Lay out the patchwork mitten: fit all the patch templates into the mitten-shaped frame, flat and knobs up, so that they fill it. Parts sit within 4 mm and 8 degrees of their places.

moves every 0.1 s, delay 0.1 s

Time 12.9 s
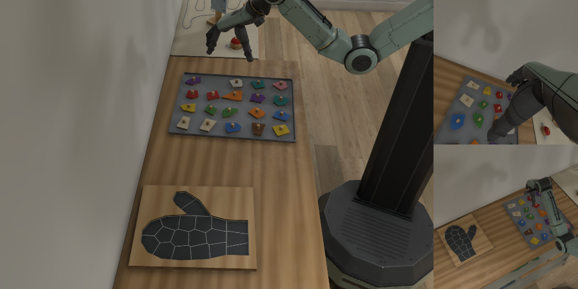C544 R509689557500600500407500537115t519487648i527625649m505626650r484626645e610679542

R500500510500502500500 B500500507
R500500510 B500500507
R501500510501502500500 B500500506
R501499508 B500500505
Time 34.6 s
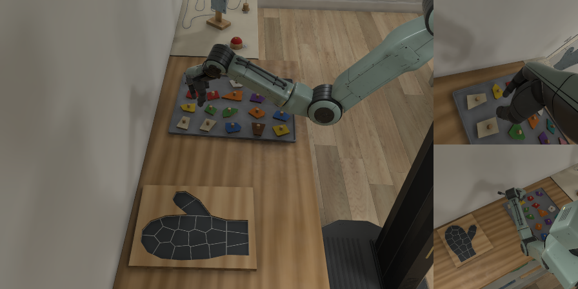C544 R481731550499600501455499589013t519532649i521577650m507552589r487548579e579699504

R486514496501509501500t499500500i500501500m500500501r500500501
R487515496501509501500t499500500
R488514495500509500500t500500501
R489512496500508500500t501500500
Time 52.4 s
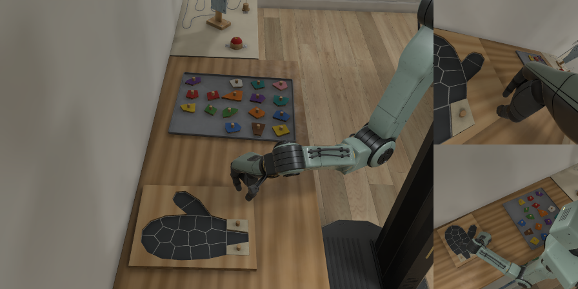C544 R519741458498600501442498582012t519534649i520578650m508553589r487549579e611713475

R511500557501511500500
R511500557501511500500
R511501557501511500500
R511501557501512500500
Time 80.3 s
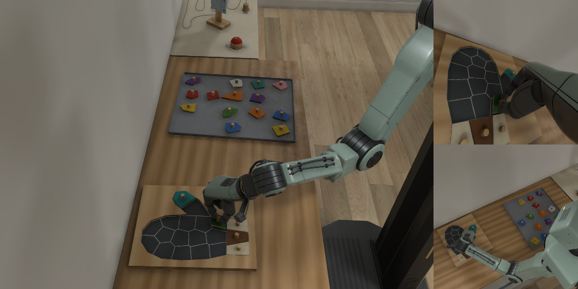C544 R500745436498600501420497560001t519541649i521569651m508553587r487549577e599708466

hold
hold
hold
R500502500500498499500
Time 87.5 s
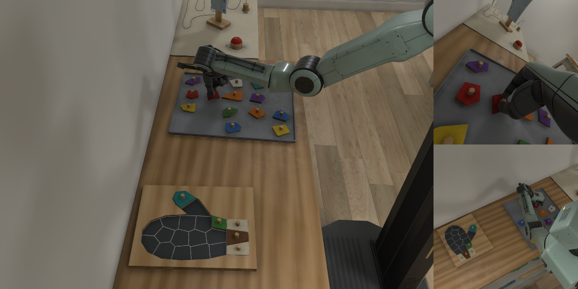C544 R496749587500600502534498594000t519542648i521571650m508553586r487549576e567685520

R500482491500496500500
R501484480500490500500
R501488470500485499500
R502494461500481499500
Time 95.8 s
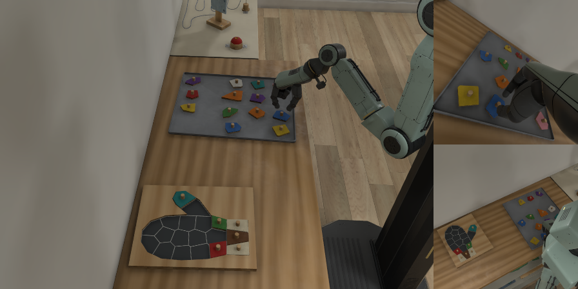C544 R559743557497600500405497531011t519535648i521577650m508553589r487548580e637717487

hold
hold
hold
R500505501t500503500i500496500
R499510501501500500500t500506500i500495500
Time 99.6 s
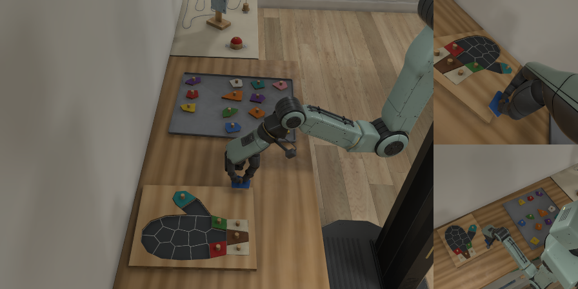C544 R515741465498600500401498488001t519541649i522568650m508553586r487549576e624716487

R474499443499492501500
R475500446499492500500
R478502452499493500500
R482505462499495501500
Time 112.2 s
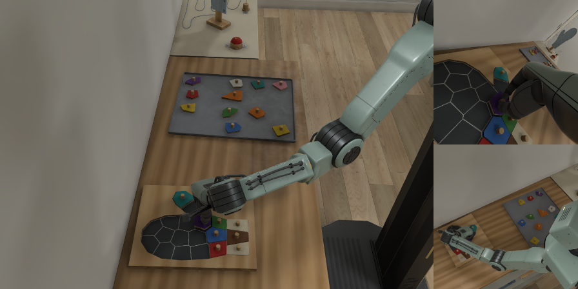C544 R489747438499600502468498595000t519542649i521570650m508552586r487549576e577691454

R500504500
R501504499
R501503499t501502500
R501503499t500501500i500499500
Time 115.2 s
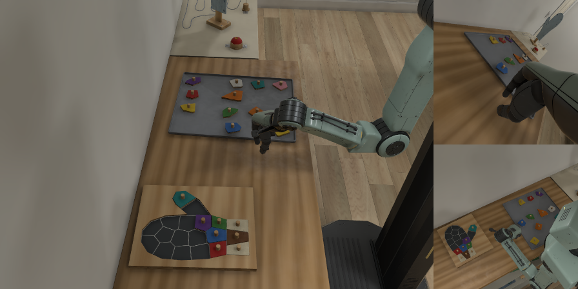C544 R536741506499600502470498596011t519535649i521577650m508552590r487549579e626717488

R531501549501501499500
R530501547
R527501542502501500500
R522502534
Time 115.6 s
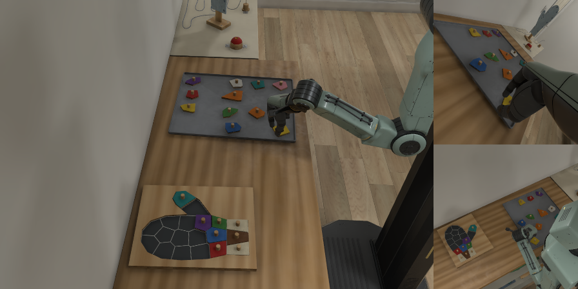C544 R550741527499600501471498596011t519535649i521577650m508552590r487549579e641717489

R517503526501501500500
R510504517501501500500
R505504509
R502504504
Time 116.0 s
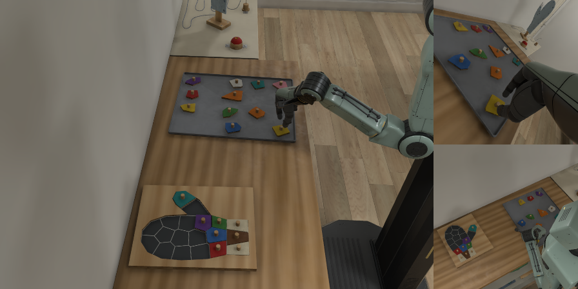C544 R557742537499600502472498596011t519535649i521577650m508552590r487549579e647716487

hold
hold
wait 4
R500501499
hold
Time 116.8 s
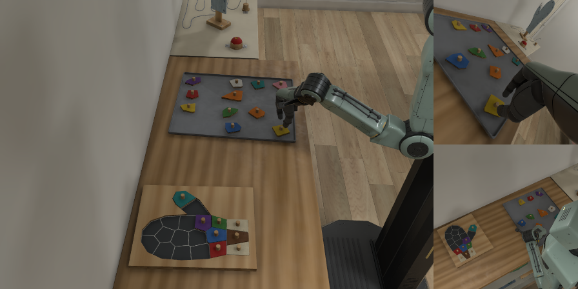C544 R557743538499600503472497596011t519535649i521577650m508552590r487549579e648716486

R500500500
hold
hold
R499505500t501502500i500498500
R499511501t500505500i500495500
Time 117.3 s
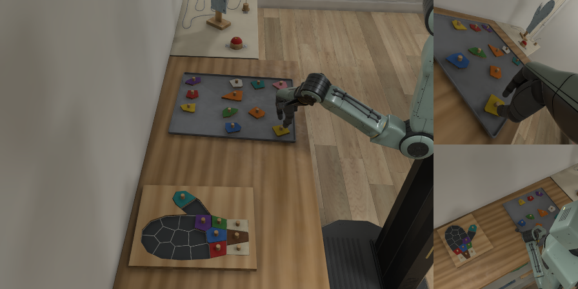C544 R557743537499600503472497596011t519535649i521577650m508552590r487549579e648716486

R500514501
R500513500t500505500i500495500
R500510500t500505500i500495500
R500506500t500501500i500499500
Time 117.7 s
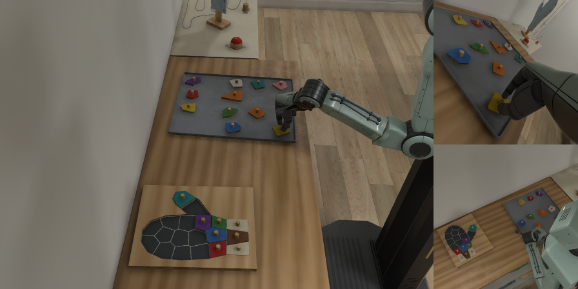C544 R557749538500600503472497596002t519541649i521572650m508552590r487549579e649716486

Rt500502499i500497499m500500498r500500499
R500501500t500503499m500500497r500500498
Rm500500497r500500497
Rm500500498
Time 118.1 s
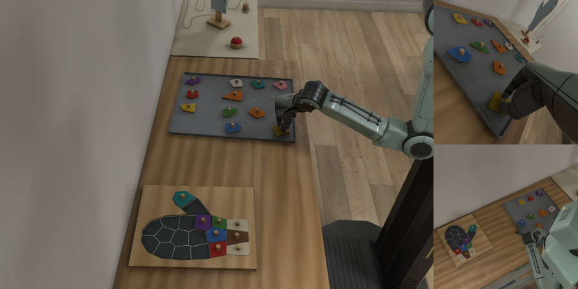C544 R557750538499600503472497596000t519542648i521570650m508552587r487549577e650716486

Rm500500498
Ri500497500
hold
R500496500
R500491499
R498486497500498500500
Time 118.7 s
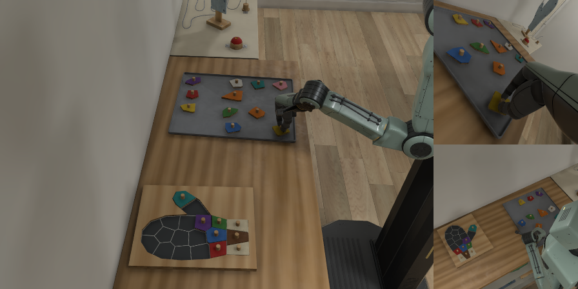C544 R557749538499600503472497596000t519542649i521570651m508552585r487549576e649716486

R495482492500494500500
R489484481500487500500
R483488469500479500500
R477493457499471500500
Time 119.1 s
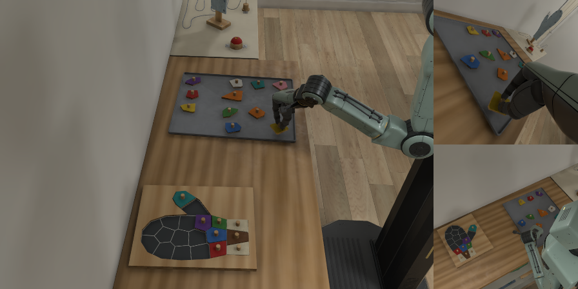C544 R553742532499600503459497591000t519542649i521570651m508552585r487549576e649716486

R473498449499465500500
R471499446499463500500
R470500445499463500500
R470500444499463501500
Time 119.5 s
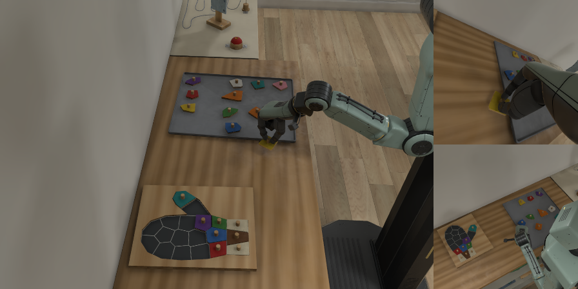C544 R541741509499600502419497558000t519542649i521570651m508552585r487549576e649716488

R471500445498462501500
R470500445498462501500
R470500445498462501500
R470500445498462500500
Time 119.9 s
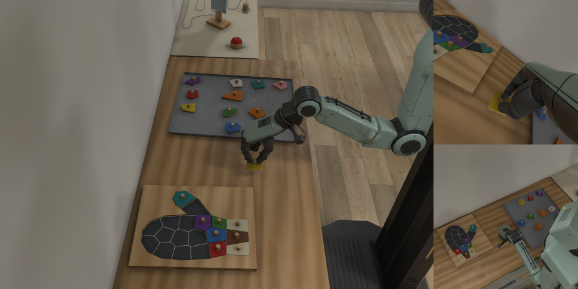C544 R527741485498600501400498504000t519542649i521570651m508552585r487549576e640717490

R470500445498463500500
R469499444498463501500
R470499445499463501500
R470499445499462500500
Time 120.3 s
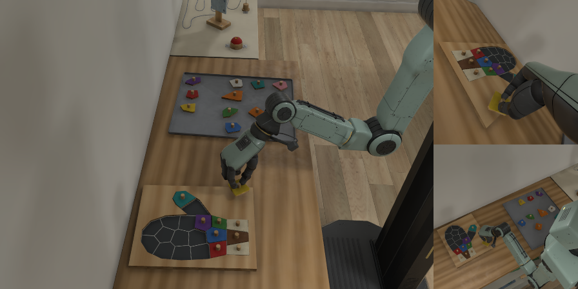C544 R513741461498600500414498450000t519542649i521570651m508552585r487549576e621716488

R470500446498463500500
R473499452498467500500
R476499457498471500500
R478499461499473500500
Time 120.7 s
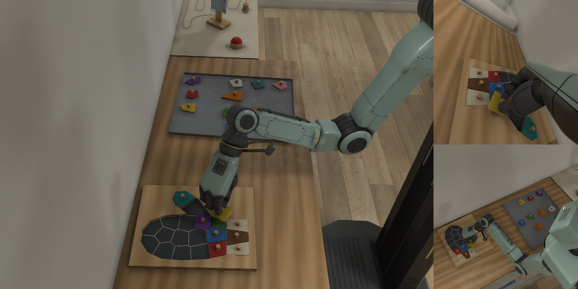C544 R501741438499600498451498413000t519542649i521570651m508552585r487549576e596709483

R481500465499476500500
R483501468499478500500
R484502471499480501500
R485503474499483501500
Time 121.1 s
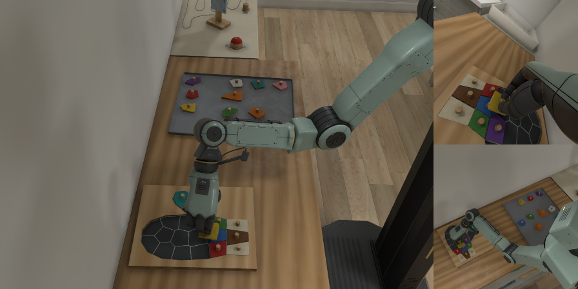C544 R492741423500600498486498401000t519542649i521570651m508552585r487549576e576697476

R487505478499485500500
R491506483499489500500
R494507489499493501500
R497506495
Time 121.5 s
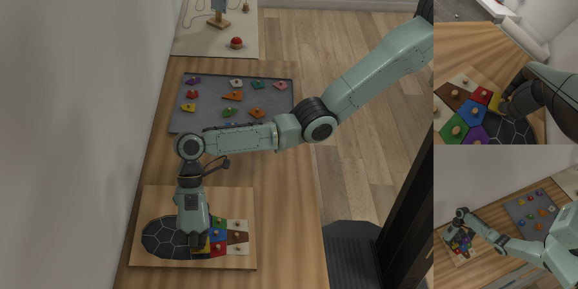C544 R487744414501600497506497400000t519542649i521570651m508552585r487549576e563684470

R499504499500499500500
hold
hold
hold
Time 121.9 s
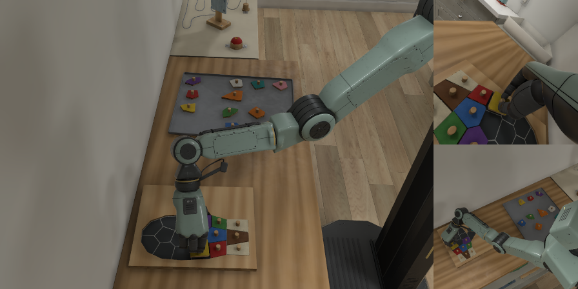C544 R487745413501600497509497400000t519542649i521570651m508552585r487549576e561682468

R500502501498501500500
R501504501497501500500
R501505501
R500506500
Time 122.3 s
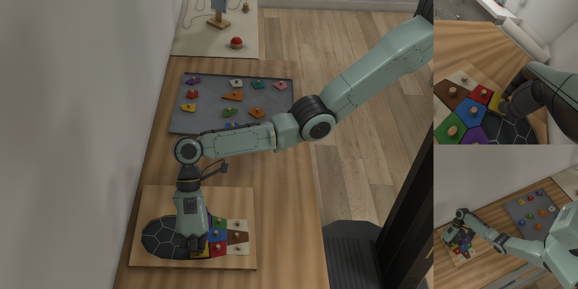C544 R487747414500600495508495400000t519542649i521570651m508552585r487549576e561683469

R500505499
R500503499
R501502499
R502501499t501502500
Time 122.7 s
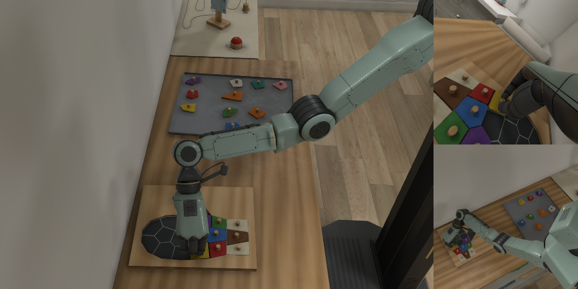C544 R487749413500600495508495400000t519542649i521570651m508552585r487549576e561682469

Rt500501500i500499500
R501501500t500499500i500501500
R500501500
Rt500499500i500501500
Rt500498500i500502500
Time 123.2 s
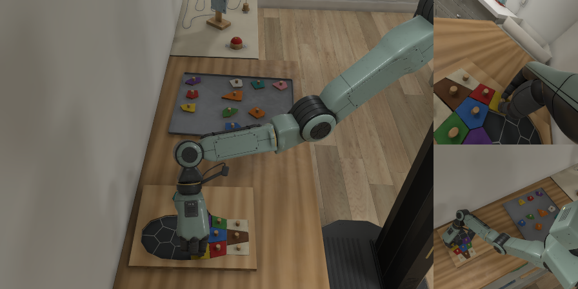C544 R487749413500600495508495400001t519541649i521571651m508552585r487549576e562683469

Rt500496500i500504500
Rt500495500
Rt500495500
Ri499501500
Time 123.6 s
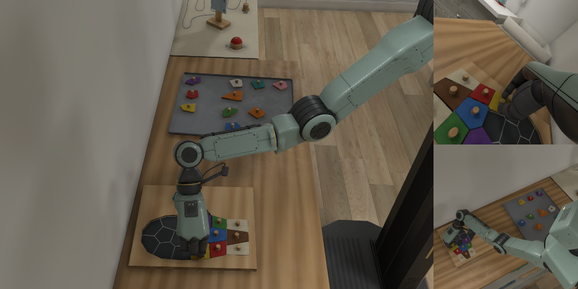C544 R487749413500600495508495400006t519539648i521574651m508552585r487549576e562683469

R500496501t500493500i499504500m500500502r500500501
R500492501t500493500r500500502
R500488503500501500500t500498500m500500503r500500503
R501485508500503500500t501502500m500500502
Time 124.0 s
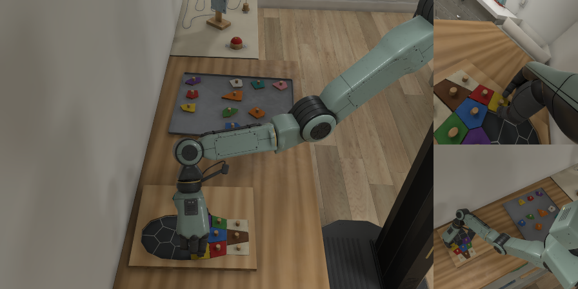C544 R487747413500600495507495400014t519532648i521577651m508553587r487549578e562683469

R503486520500508500500m500500502
R505489531500513500500t500502500
R507494541500517500500i500500499
R508498549500520499500
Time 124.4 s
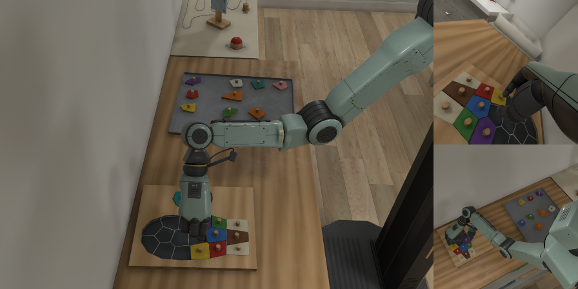C544 R489741424499600495492495400012t520534648i521578651m508552589r487549579e569691474

R508501555500522499500
R508501558501524500500
R509501559501525500500
R509501560501525499500
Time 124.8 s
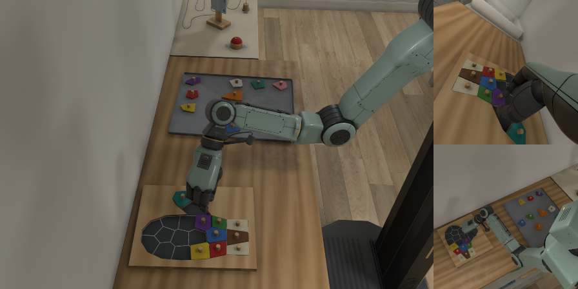C544 R493741448497600495459494409011t519535648i521578650m508553589r487549579e584703485

R509501560501524499500
R508501560501524499500
R508501560501525499500
R508501560501525500500
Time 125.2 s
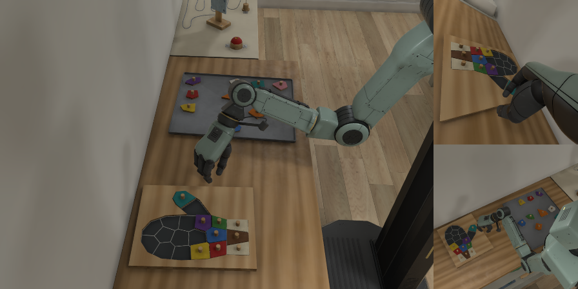C544 R497741474497600496428495431011t519535648i521578650m508553589r487549579e598710493

R509500559501525500500
R509500560501525499500
R508501560501525499500
R508501560502525499500
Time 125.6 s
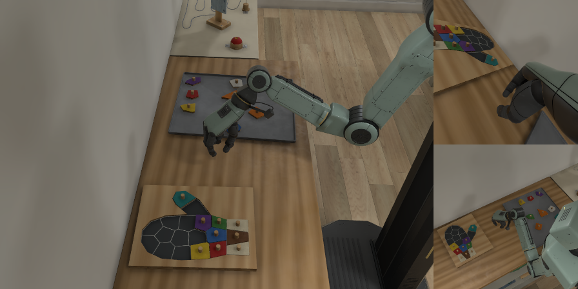C544 R502741500496600497407495462011t519535648i521578650m508553589r487549579e608713497

R508501560502524500500
R508500560501525500500
R509501560501525499500
R508500560501525499500
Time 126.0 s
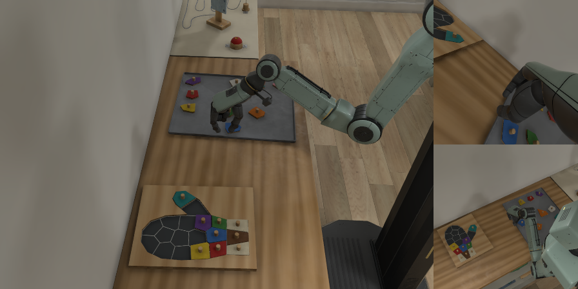C544 R506741527496600499400496499011t519535648i521578650m508553589r487549579e612714499

R508500560501525499500
R508501560502525499500
R508501560502525500500
R508500560501525500500
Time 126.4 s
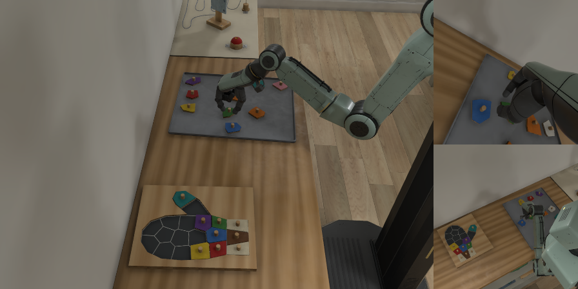C544 R510741553497600500407497536011t519535648i521578650m508553589r487549579e612713504

R508500558501524499500
R507500555501522499500
R506502547501519500500
R505503537502516500500
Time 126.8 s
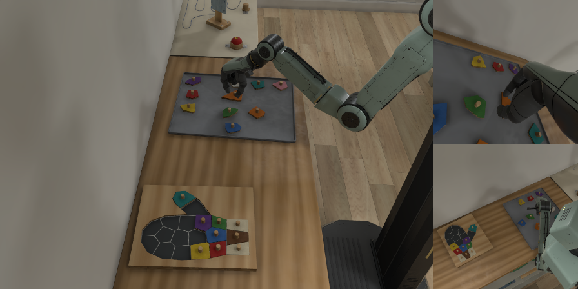C544 R514741575498600500422498563011t519535648i521578650m508553589r487549579e607711510

R503503525502511500500
R502503515501506499500
R501504507501503499500
hold
